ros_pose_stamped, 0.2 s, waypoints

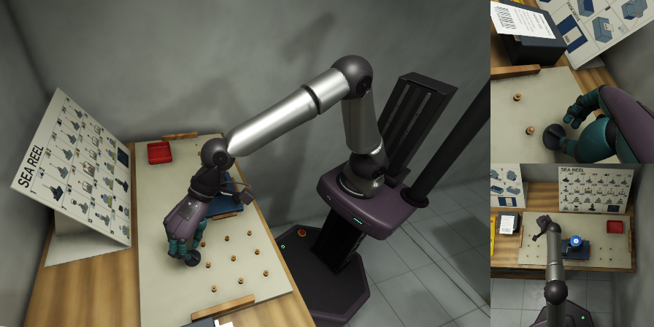R 667 -81 930, 1 0 -100, 95 30 1, 19, tips 15 30 124, 24 64 126, 6 63 125, -10 40 66, -22 39 60. Base. Camera 809 232 1484, -52 -57 -64, -79 61 9
pose: {position: {x: 0.6674, y: -0.0814, z: 0.9300}, orientation: {x: 0.592, y: 0.806, z: 0.003, w: 0.001}}
gripper: {position: 0.0187}
thumb: {thumb_x: 0.0151, thumb_y: 0.0300, thumb_z: 0.1245}
index: {index_x: 0.0236, index_y: 0.0638, index_z: 0.1257}
middle: {middle_x: 0.0064, middle_y: 0.0635, middle_z: 0.1255}
ring: {ring_x: -0.0098, ring_y: 0.0400, ring_z: 0.0662}
little: {little_x: -0.0216, little_y: 0.0388, little_z: 0.0600}
base: {forward: 0.0000, left: 0.0000, turn_left: 0.000}

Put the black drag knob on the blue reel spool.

pose: {position: {x: 0.6661, y: -0.0815, z: 0.9185}, orientation: {x: 0.572, y: 0.820, z: 0.003, w: 0.001}}
gripper: {position: 0.0183}
thumb: {thumb_x: 0.0152, thumb_y: 0.0301, thumb_z: 0.1245}
index: {index_x: 0.0236, index_y: 0.0637, index_z: 0.1257}
middle: {middle_x: 0.0064, middle_y: 0.0628, middle_z: 0.1250}
ring: {ring_x: -0.0106, ring_y: 0.0400, ring_z: 0.0662}
little: {little_x: -0.0210, little_y: 0.0389, little_z: 0.0595}
